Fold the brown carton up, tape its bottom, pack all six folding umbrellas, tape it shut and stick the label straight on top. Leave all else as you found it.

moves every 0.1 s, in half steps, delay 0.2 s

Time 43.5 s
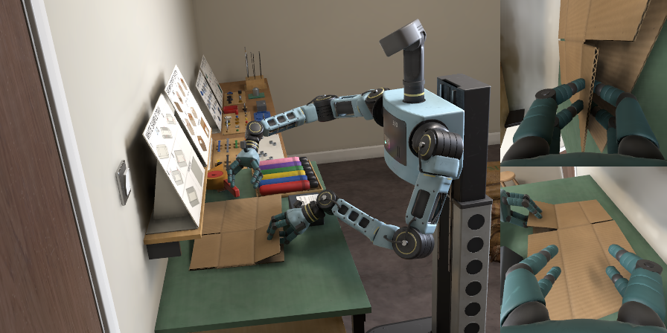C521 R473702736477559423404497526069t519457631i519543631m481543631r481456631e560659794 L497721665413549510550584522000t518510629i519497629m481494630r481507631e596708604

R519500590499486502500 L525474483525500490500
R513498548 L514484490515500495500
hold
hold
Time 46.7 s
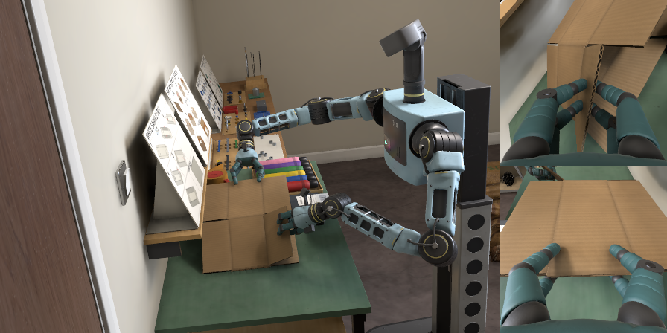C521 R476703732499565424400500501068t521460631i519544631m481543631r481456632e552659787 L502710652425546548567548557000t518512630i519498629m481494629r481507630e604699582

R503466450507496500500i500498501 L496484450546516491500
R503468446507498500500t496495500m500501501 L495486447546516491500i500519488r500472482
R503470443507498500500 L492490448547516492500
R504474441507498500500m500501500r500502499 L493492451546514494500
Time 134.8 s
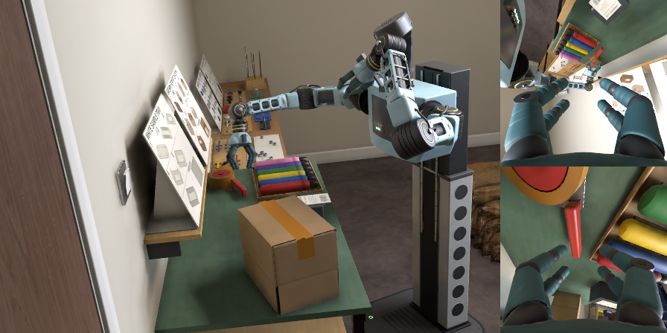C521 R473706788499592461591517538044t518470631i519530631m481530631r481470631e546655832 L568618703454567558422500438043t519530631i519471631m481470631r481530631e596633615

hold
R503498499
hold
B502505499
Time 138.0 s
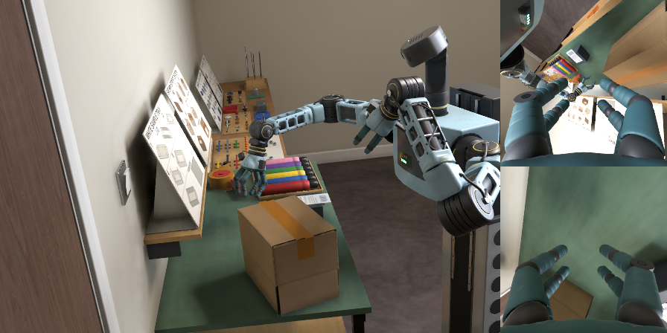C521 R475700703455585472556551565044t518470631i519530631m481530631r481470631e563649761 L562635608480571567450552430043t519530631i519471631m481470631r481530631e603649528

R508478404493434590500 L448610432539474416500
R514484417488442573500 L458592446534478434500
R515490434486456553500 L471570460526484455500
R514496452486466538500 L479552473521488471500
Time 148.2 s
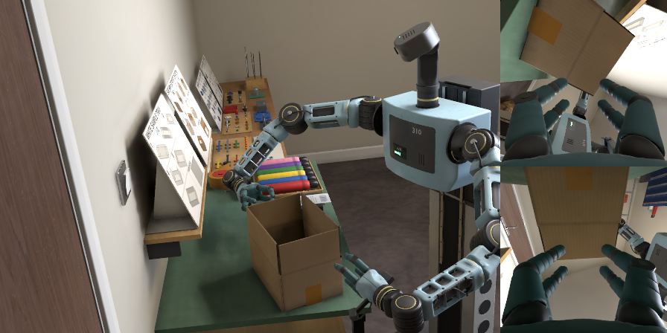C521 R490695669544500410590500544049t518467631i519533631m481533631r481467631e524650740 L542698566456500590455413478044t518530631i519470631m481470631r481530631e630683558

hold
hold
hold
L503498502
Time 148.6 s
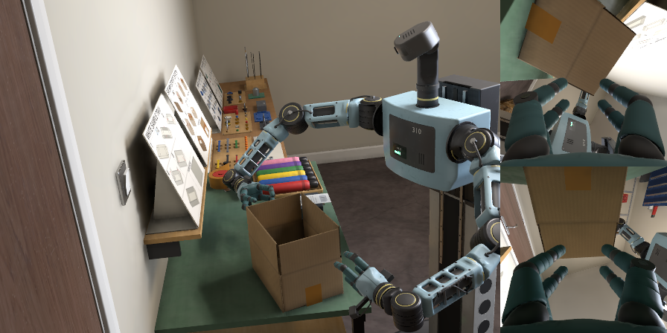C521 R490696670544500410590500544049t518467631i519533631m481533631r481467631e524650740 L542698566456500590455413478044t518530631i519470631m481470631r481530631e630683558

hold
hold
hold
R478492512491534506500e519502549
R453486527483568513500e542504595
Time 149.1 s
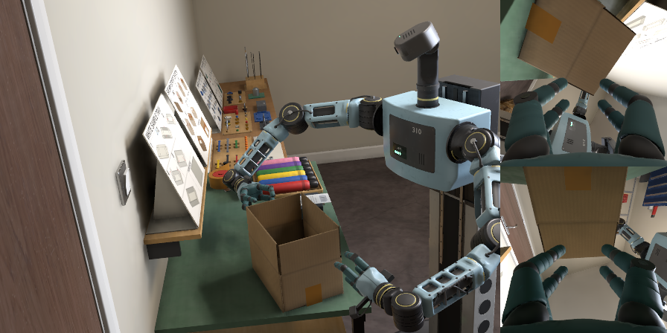C521 R490695670544500410590500544049t518467631i519533631m481533631r481467631e524650741 L542698566456500590455413478044t518530631i519470631m481470631r481530631e630683558

R434482546480596516500e565500626
R427480560487606513500e584508630
R426482574497610508500e594502622
R426484588509610501500
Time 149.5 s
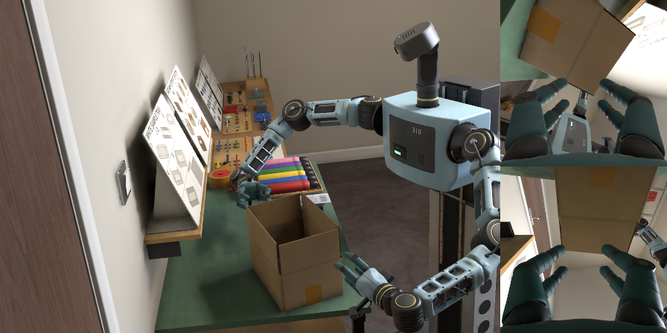C521 R481694674510494401599509510050t518467631i519533631m481533631r481467631e532650757 L542698566456500590455413478044t518530631i519470631m481470631r481530631e630683558

R434488602521604492500
R442494615531596484500
R456500623539582475500
R470504627541568469500
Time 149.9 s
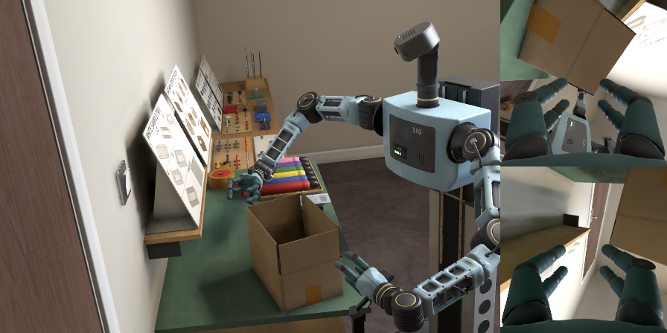C521 R468691688452498412587511452050t518467631i519533631m481533631r481467631e549649774 L542698566456500590455413478044t518530631i519470631m481470631r481530631e630683558

R484506620536550466500e587516542 Le496500502
R497508607530536467500e581544529 Le494500501
R503510596526528467500e568554519
R511514603524528461500e560544514
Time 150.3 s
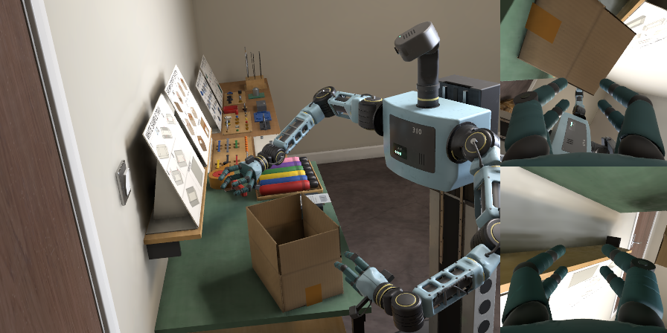C521 R461693709425525438565512425050t518467631i519533631m481533631r481467631e564651782 L542698566456500590455413478044t518530631i519470631m481470631r481530631e630683558

R517518617528532456500
R528520626528532451500
R538522628526534448500
R551524622525534445500
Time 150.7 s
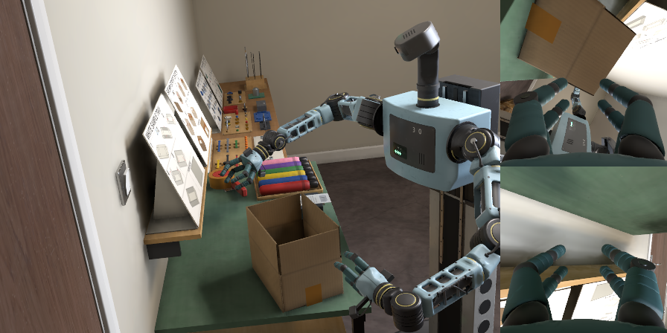C521 R463696726425549456555510417050t518467631i519533631m481533631r481467631e573657784 L542698566456500590455413478044t518530631i519470631m481470631r481530631e630683558

R562526616523536441500
R573528607523540437500e505486503
R581530598526544432500e494486501
R592532583534550427500
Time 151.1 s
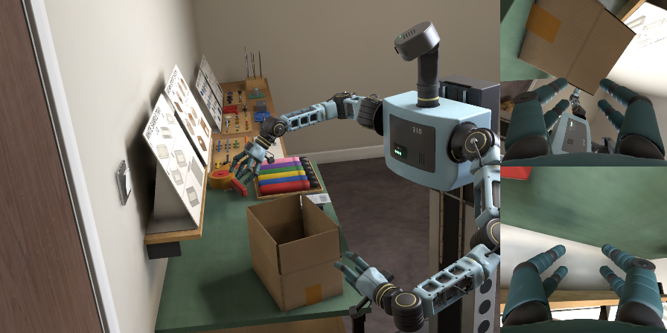C521 R473701749441578480539506408050t518467631i519533631m481533631r481467631e578656785 L542698566456500590455413478044t518530631i519470631m481470631r481530631e630683558

R601532572539552423500
R610532557540548428500
R618532545536540438500
R626532532528528456500e518494504
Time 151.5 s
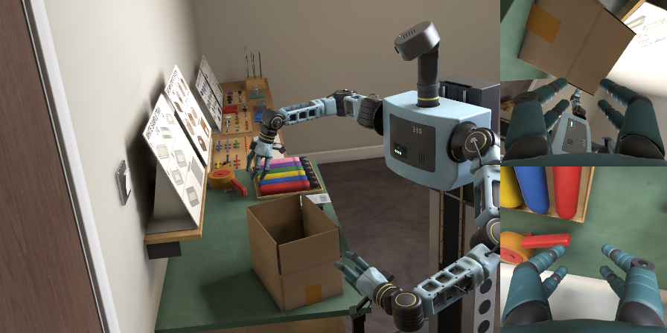C521 R487707761471596505519511402050t518467631i519533631m481533631r481467631e574652785 L542698566456500590455413478044t518530631i519470631m481470631r481530631e630683558

R621528521518518471500e547506508
R588518510
hold
R516504501
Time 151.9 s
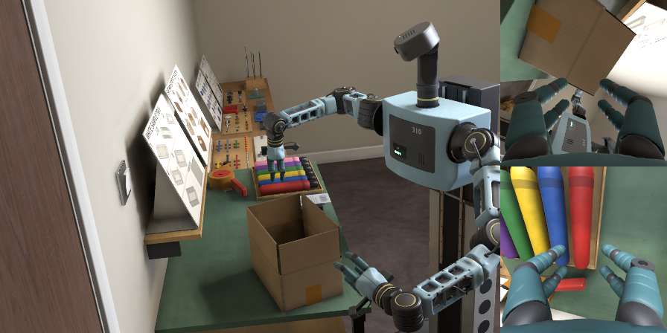C521 R507712767497598522508522403050t518467631i519533631m481533631r481467631e580652786 L542698567456500590455413478044t518530631i519470631m481470631r481530631e630683558

hold
hold
hold
hold
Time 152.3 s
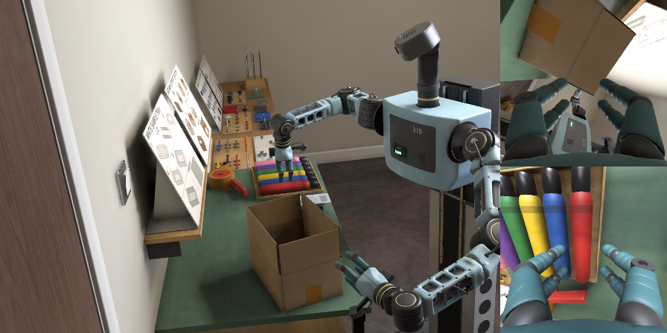C521 R510713767499597523507523403050t518467631i519533631m481533631r481467631e581652786 L542698566456500590455413478044t518530631i519470631m481470631r481530631e630683558

R512522507
R519544512499502502500
R521558515
R517556515
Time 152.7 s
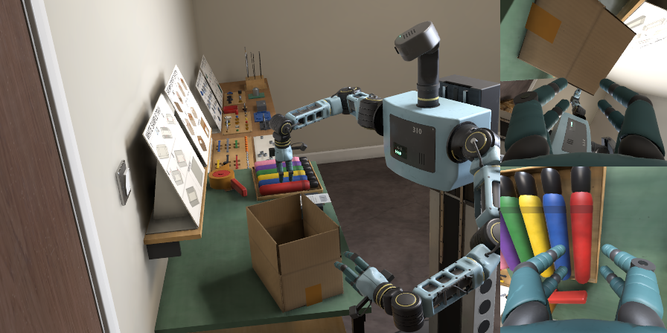C521 R511715767499597523507523403050t518467631i519533631m481533631r481467631e582652786 L542698566456500590455413478044t518530631i519470631m481470631r481530631e630683558

R511548512
R505540510
R503526507
hold
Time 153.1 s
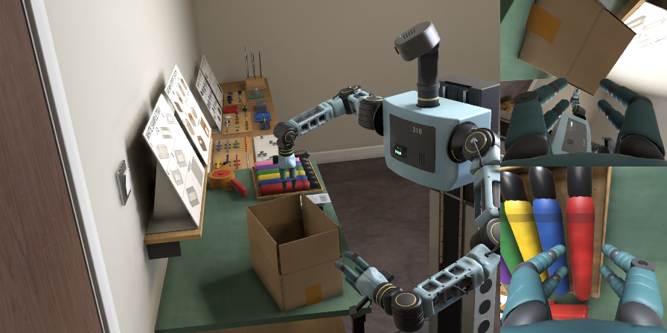C521 R513725770499597522506522403050t518467631i519533631m481533631r481467631e583652786 L542698566456500590455413478044t518530631i519470631m481470631r481530631e630683558

hold
hold
hold
hold
hold
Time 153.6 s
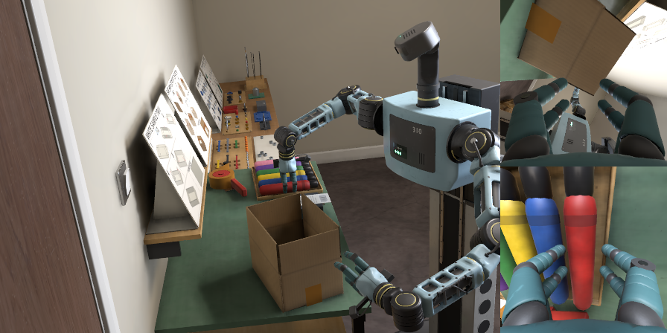C521 R513726770498597522506522403050t518467631i519533631m481533631r481467631e582651786 L542698566456500590455413478044t518530631i519470631m481470631r481530631e630683558

R501500498
hold
hold
R500498500
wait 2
Rt500506500i500494500m500494500r500506500
Rt500502499i500496499m500496499r500504499
Rt500510498i500485497m500485497r500515497
Rt501500500i500495500m500495500r500505500
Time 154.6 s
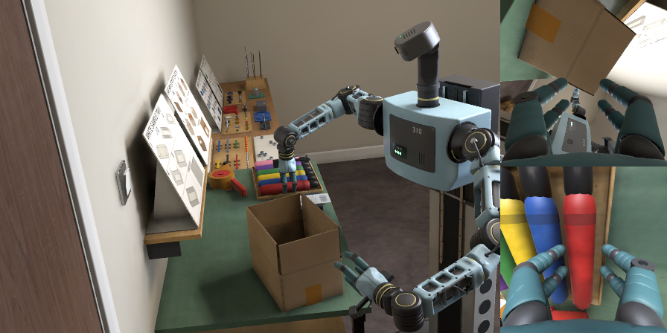C521 R513726770498597522506522403045t518470631i519531631m481531631r481469631e582651786 L542698566456500590455413478044t518530631i519470631m481470631r481530631e630683558

Rt500499501i500496501m500496501r500499501
Rt500502500i500497500m500497500r500504500
Rt500513497i500483495m500483495r500519495
Rt500521493i500472488m500472488r500531488
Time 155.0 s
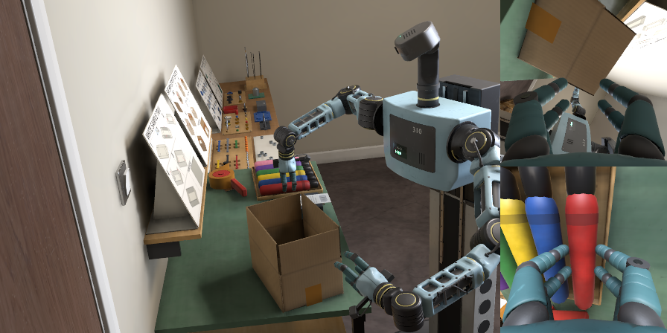C521 R513726770498597522506522403037t519471631i519524631m481524631r481472631e582651786 L542698566456500590455413478044t518530631i519470631m481470631r481530631e630683558

Rt500522492i500469485m500469485r500534485
Rt500520493m500469485
Ri500469485r500531486
hold
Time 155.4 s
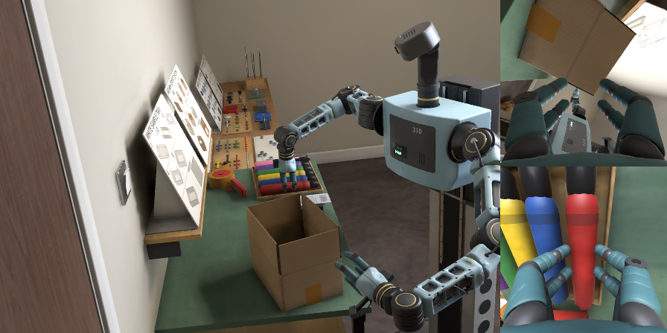C521 R513726770498597522506522403030t519476630i519522631m481522630r481476630e582651786 L542698566456500590455413478044t518530631i519470631m481470631r481530631e630683558

R503496499
R503476499e507506500
R504450498e512506500
R507422481e512504500
R513404461500498500500e509504501
R514398433488488500500
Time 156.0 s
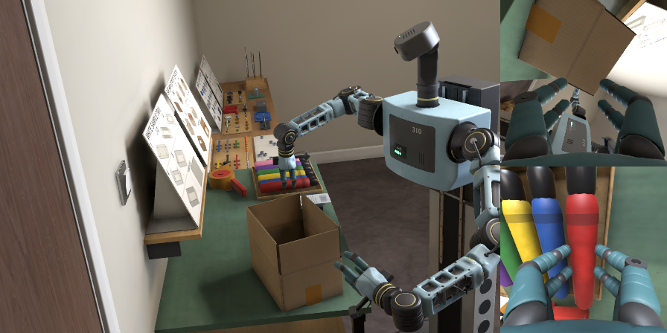C521 R513720770498598522506522403030t519476630i519522631m481522631r481476630e584652787 L542698567456500590455413478044t518530631i519470631m481470631r481530631e630683558

R515402412475474499500
R512412394463458498500
R510420386458446495500e482514498
R507428379458438495500
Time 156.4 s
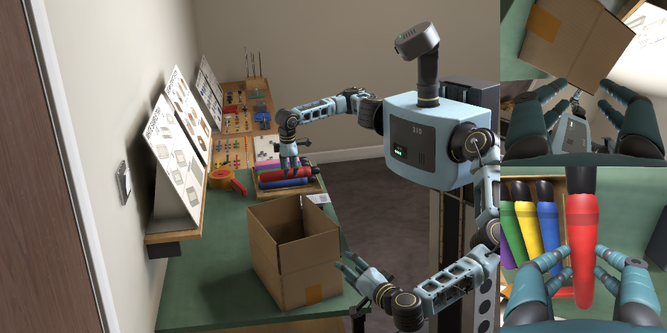C521 R516703754496600508521509403030t519476630i519522631m481522631r481476630e585653786 L542698566456500590455413478044t518530631i519470631m481470631r481530631e630683558

R506432377459434493500
R506438374462432493500
R504440373466430490500
R502442369470428488500
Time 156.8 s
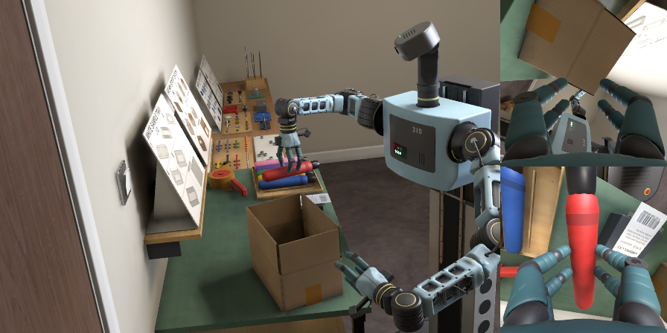C521 R516694736500599488550490414030t519476630i519522631m481522631r481476630e578654786 L542698567456500590455413478044t518530631i519470631m481470631r481530631e630683558

R500444368472426487500
R499448365478426486500
R500450363481428486500
R501452362485432483500
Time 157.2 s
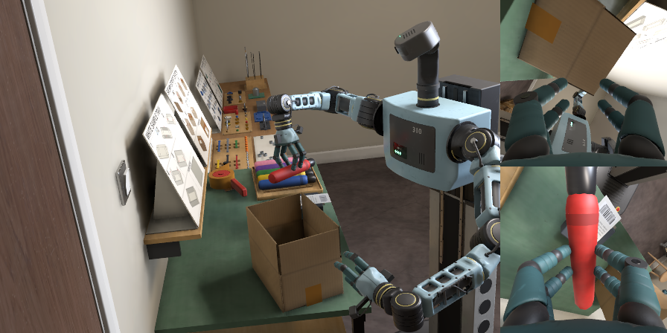C521 R516685715515596477579474444030t519476630i519522631m481522631r481476630e561648781 L542698567456500590455413478044t518530631i519470631m481470631r481530631e630683558

R501454362487436483500
R501458359489442484500e385444390
R501460359491448485500e397444379
R501462359492454486500
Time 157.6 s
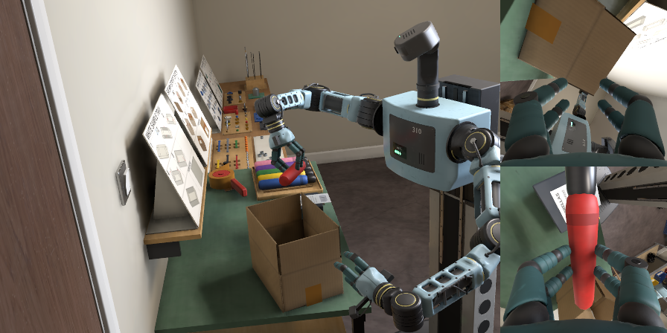C521 R516677690535592480591462482030t519476630i519522631m481522631r481476630e541640767 L542698566456500590455413478044t518530631i519470631m481470631r481530631e630683558

R501464359494460487500
R501468359493464489500
R502470357493468493500
R500472356494472501500
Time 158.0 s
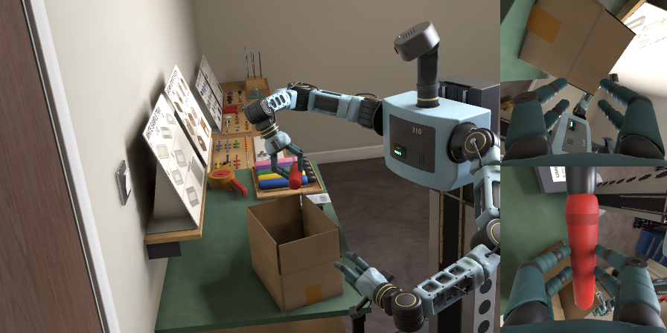C521 R516672670545588486589455502030t519476630i519522631m481522631r481476630e527632745 L542698566456500590455413478044t518530631i519470631m481470631r481530631e630683558

R503476356497472512500
R505480357503470530500
R507484356507468545500e515454340
R506494358511468554500
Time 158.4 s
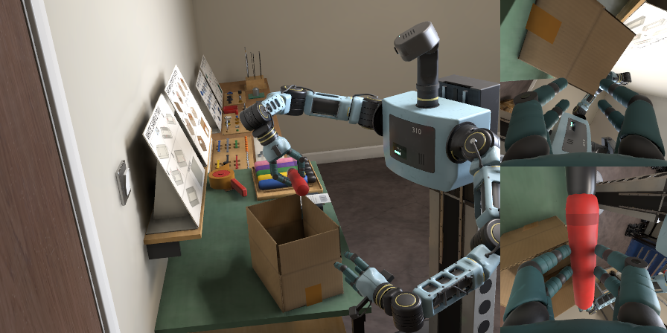C521 R516668647543590493589459517030t519476630i519522631m481522631r481476630e522628721 L542698566456500590455413478044t518530631i519470631m481470631r481530631e630683558

R505506364511472554500
R504538384506482539500
R503572412502490523500
R505606451500496507500
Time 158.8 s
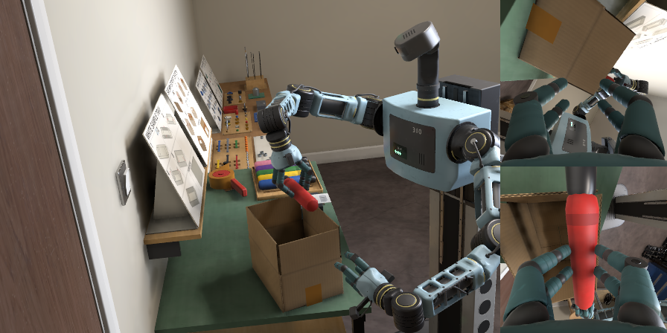C521 R516670623516599505594483531030t519476630i519522631m481522631r481476630e528622696 L542698566456500590455413478044t518530631i519470631m481470631r481530631e630683558

R506626480500500500500
R511638497499500497500
R511642505500500496500
R513642506500500496500
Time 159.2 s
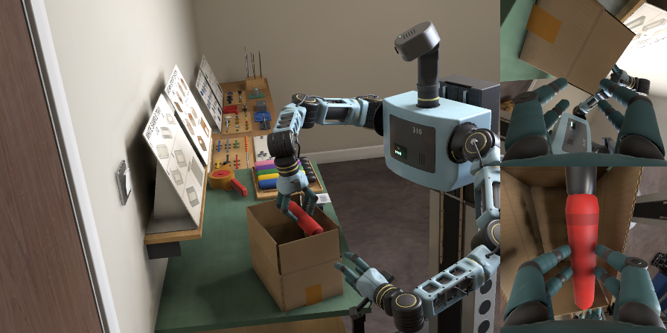C521 R516688618515599506593483532030t519476630i519522631m481522631r481476630e528631690 L542698566456500590455413478044t518530631i519470631m481470631r481530631e630683558

R510640506t500518494i500469484m500468484
R508632505
R504622505
R502600504
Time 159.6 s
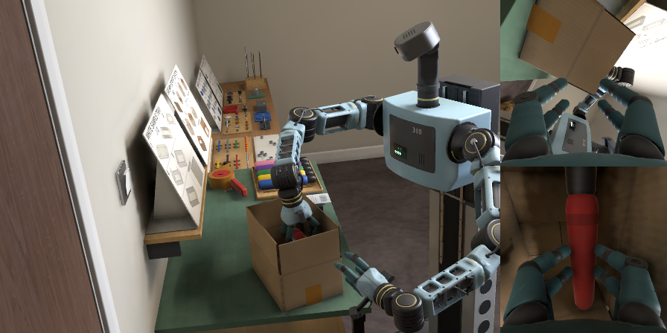C521 R518713619518598507593481532030t519476630i519521630m481522630r481476630e527642688 L542698566456500590455413478044t518530631i519470631m481470631r481530631e630683558

R502574504
R502542504
hold
hold
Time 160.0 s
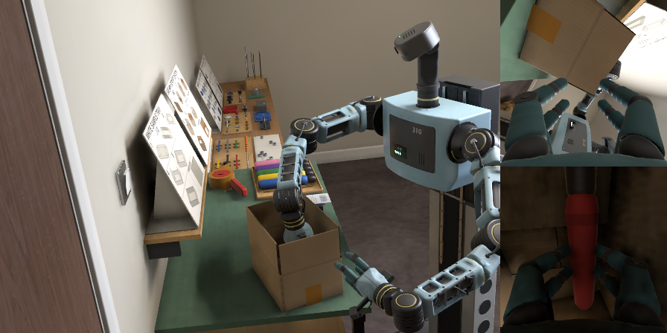C521 R518725619518598507593481532030t519476630i519521630m481522630r481476630e528649687 L542698566456500590455413478044t518530631i519470631m481470631r481530631e630683558

R502500501
hold
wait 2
R501502503t500509498i500483494m500483494r500517495
Rt500500501i500500501m500501500r500501500
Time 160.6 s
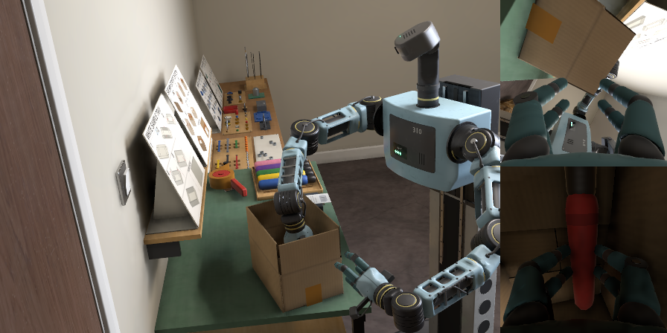C521 R518725619517598506593481532033t519474630i519523631m481524631r481475631e528650687 L542698566456500590455413478044t518530631i519470631m481470631r481530631e630683558

Rt500498500i500502500m500502500r500498500
Rt500496500i500504500m500504500r500496500
Rt500493500i500509500m500508500r500493500
Rt500493501i500510500m500510500r500493500
Rt500496501i500509500
Ri500503500m500503500
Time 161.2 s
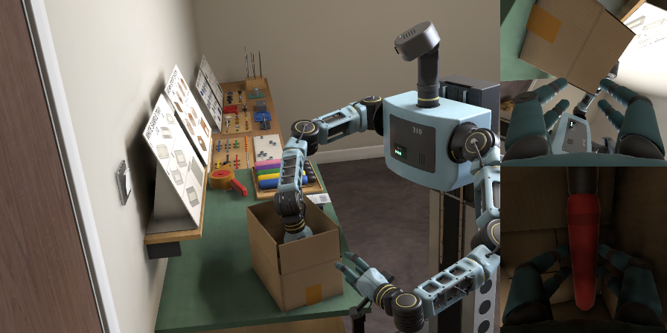C521 R518726619518598506593481532048t519467631i519532631m481532631r481469631e528650687 L542698566456500590455413478044t518530631i519470631m481470631r481530631e630683558

R501492503
R499482502
R497462501i500499500
R493440500
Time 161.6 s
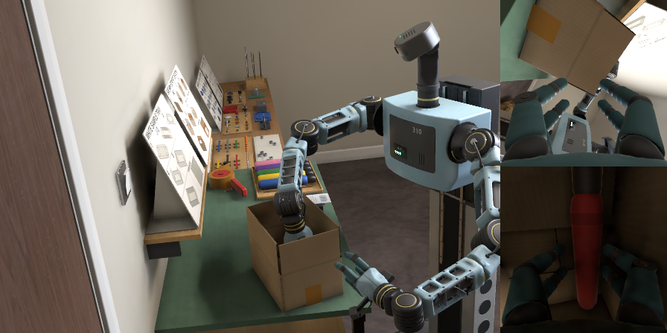C521 R518725619517598506593481532050t519467631i519534631m481534631r481467631e528649687 L542698566456500590455413478044t518530631i519470631m481470631r481530631e630683558

R491414499
R491390499498500503500
R491370499497500505500e500430507
R494360501499500506500
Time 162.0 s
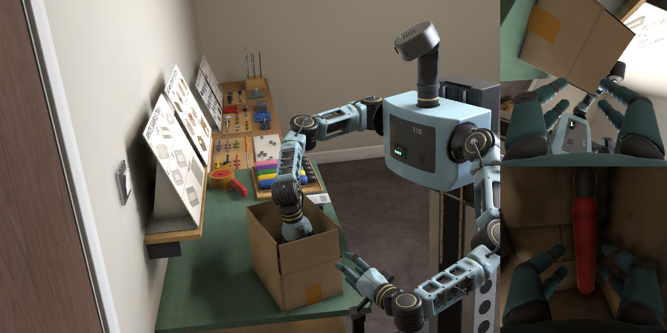C521 R516710618516598506593483532050t519467631i519533631m481534631r481467631e527643688 L542698566456500590455413478044t518530631i519470631m481470631r481530631e630683558

R494356501499500506500
R494358501499500506500
R492368514499500506500
R487388539
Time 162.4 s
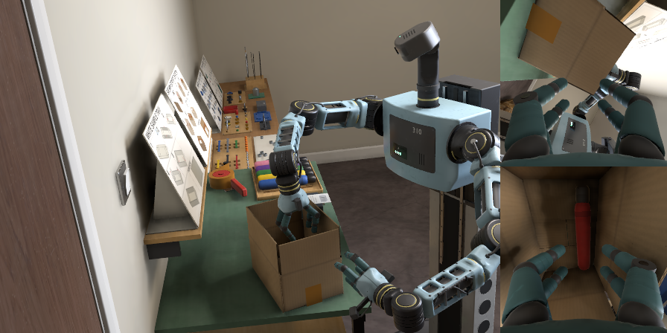C521 R515690618513599504594486532050t519467631i519533631m481534631r481467631e528631690 L542698566456500590455413478044t518530631i519470631m481470631r481530631e630683558

R484420575
R484454608
R486484633498502499500
R488502644496508500500
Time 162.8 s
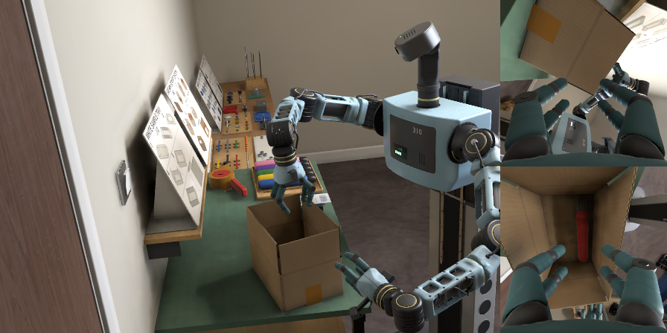C521 R512675627511599504594489532050t519467631i519533631m481534631r481467631e526624699 L542698566456500590455413478044t518530631i519470631m481470631r481530631e630683558

R490510647490518496500
R492514648484532495500
R493518647476544492500
R495520648472556492500
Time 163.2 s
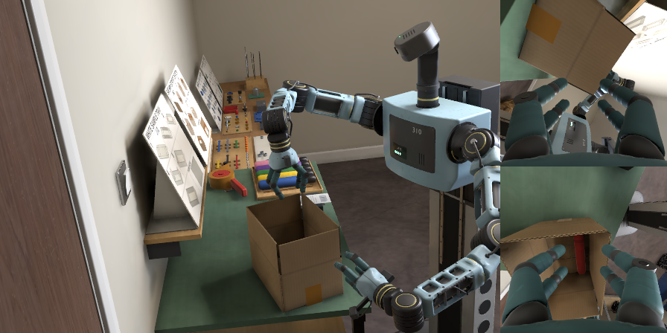C521 R510675650511599497596490525050t519467631i519533631m481534631r481467631e524624726 L542698566456500590455413478044t518530631i519470631m481470631r481530631e630683558

R497522649469562490500
R499524648470570488500
R500526646470574488500
R502528645470578488500
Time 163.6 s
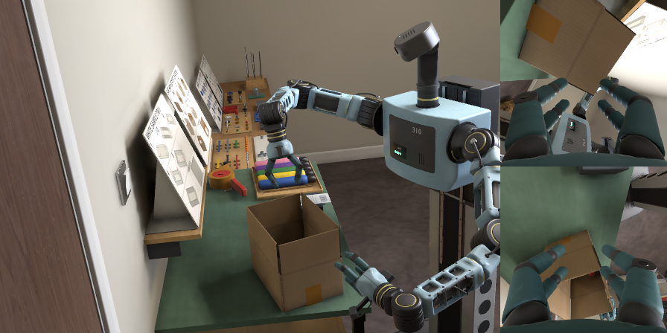C521 R509679676510596473598486489050t519467631i519533631m481534631r481467631e533633757 L542698566456500590455413478044t518530631i519470631m481470631r481530631e630683558

R502528645471580489500
R502528645476580490500e649580593
R503530643480580490500e650578570
R502532640487578490500e642570549
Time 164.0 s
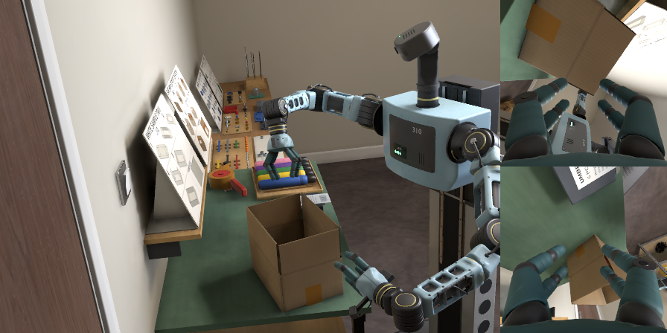C521 R509683696501590457586477455050t519467631i519533631m481534631r481467631e556646779 L542698566456500590455413478044t518530631i519470631m481470631r481530631e630683558

R503534639494576491500e632558531
R503534639501574491500e619544518
R505536640508570491500e603530508
R506536638514566490500e582518501
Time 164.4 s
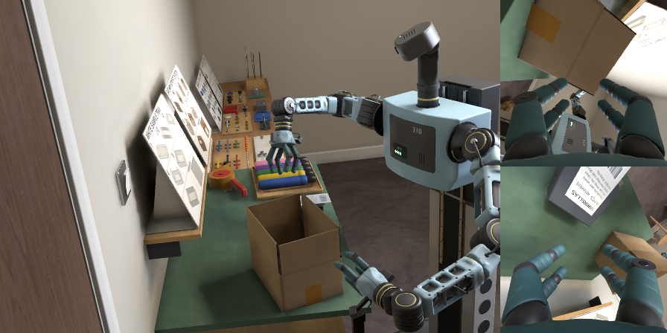C521 R508688722484588455555470422050t519467631i519533631m481534631r481467631e578657785 L542698566456500590455413478044t518530631i519470631m481470631r481530631e630683558

R504538637519560488500e566506501
R504540637523556486500e545494500
R504540637528550485500e528484501
R505544635535544482500e517480503
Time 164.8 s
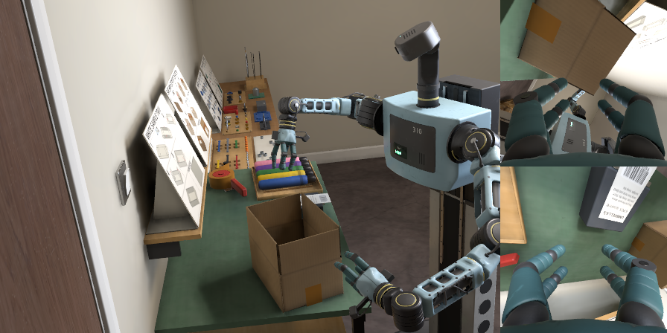C521 R508695744477593470524475406050t519467631i519533631m481534631r481467631e591660785 L542698566456500590455413478044t518530631i519470631m481470631r481530631e630683558

R507548632543536480500e495472504
R508552630551526475500e480466506
R511560622557514472500e464464506
R514574613561500470500e459464505
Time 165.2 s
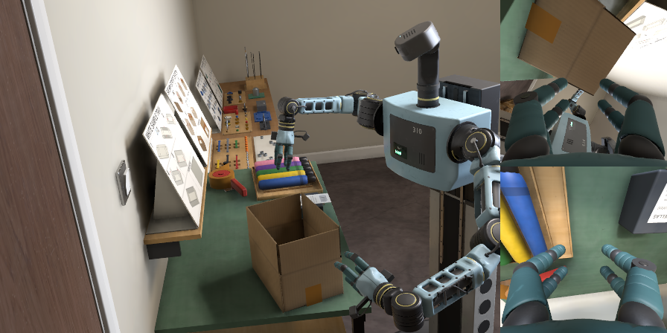C521 R509703766485599496503496400050t519467631i519533631m481534631r481467631e592656786 L542698566456500590455413478044t518530631i519470631m481470631r481530631e630683558

R516568588551494475500
R514546553534494483500
hold
R505506508508498498500
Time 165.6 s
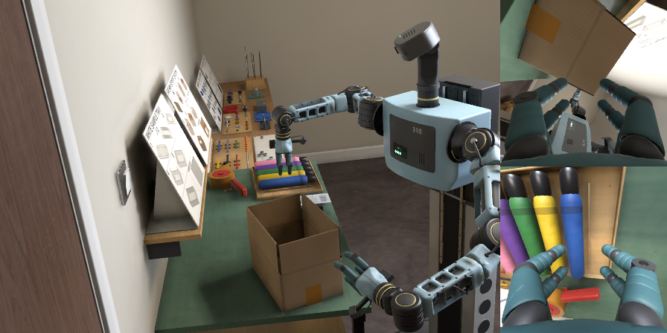C521 R511712779497598519506519402050t519467631i519533631m481534631r481467631e587651787 L542698567456500590455413478044t518530631i519470631m481470631r481530631e630683558

hold
hold
R508522510
R513544517500502500500
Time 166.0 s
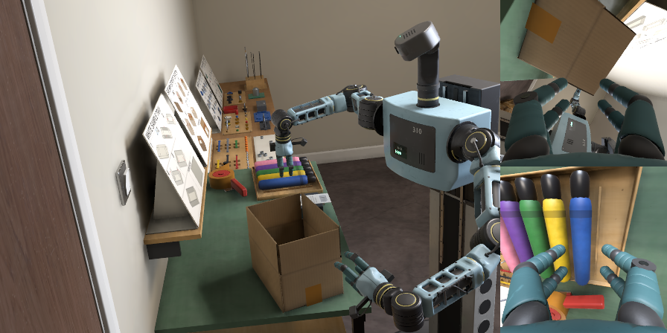C521 R512713780498597522507523403050t519467631i519533631m481534631r481467631e586651787 L542698566456500590455413478044t518530631i519470631m481470631r481530631e630683558

R514558523
R512556519
R508548514e494508499
R504540509
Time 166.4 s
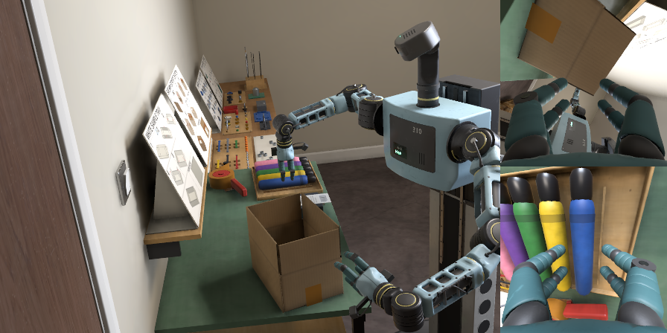C521 R513721783499597522506522403050t519467631i519533631m481534631r481467631e587650787 L542698567456500590455413478044t518530631i519470631m481470631r481530631e630683558

R503526507
R502514504
hold
hold
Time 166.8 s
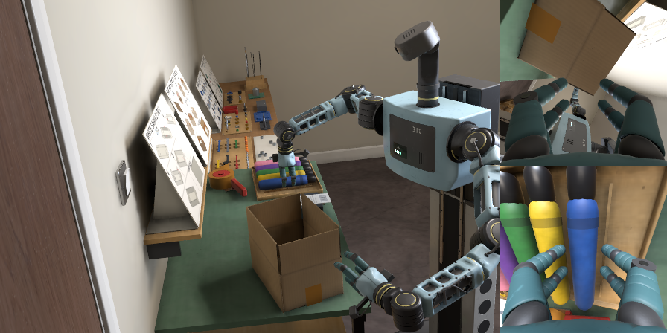C521 R513726784499597522506523403050t519467631i519533631m481534631r481467631e586651787 L542698566456500590455413478044t518530631i519470631m481470631r481530631e629683558

Rr500500501
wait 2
Rt500506500i500494500m500494500r500506500
Rt500512500i500488500m500488500r500511500
hold
Rt500508498i500487497m500487497r500514497
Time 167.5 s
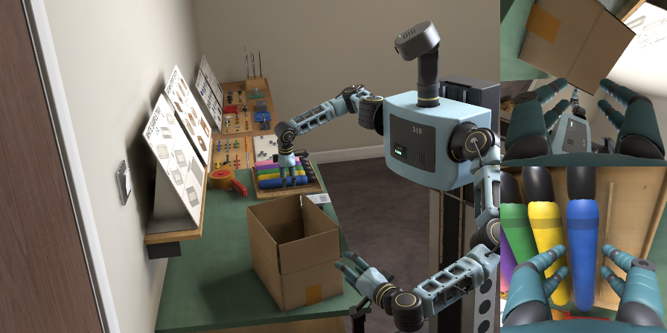C521 R513727785498597522506523403040t519473631i519529631m481529631r481472631e586651787 L542698566456500590455413478044t518530631i519470631m481470631r481530631e629683558

Rt500515494i500477491m500477492r500523491
Rt500519492i500470487m500471488r500529487
Rt500517494i500472489m500472489r500527489
Rt500517494i500470487m500470488r500527488
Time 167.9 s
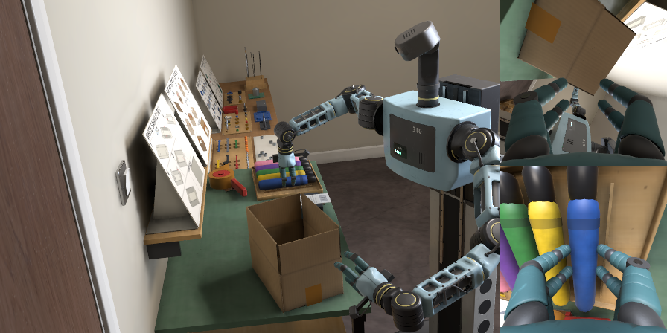C521 R513727785498597522506522403032t519477630i519525631m481525631r481477631e586651787 L542698566456500590455413478044t518530631i519470631m481470631r481530631e629683558

Rt500517494m500470487r500528488
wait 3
R501474498
R502446497
R507418478
R511400455500498500500e516500501
